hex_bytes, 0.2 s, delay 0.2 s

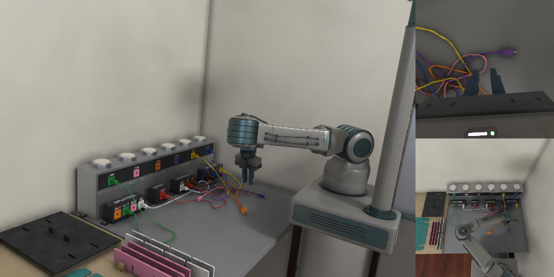R 218 504 1451, 11 98 16, 77 1 -64, 21. Camera 573, 2 22 98, 100 -8 0

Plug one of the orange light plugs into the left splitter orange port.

8048078297FD801811CF7
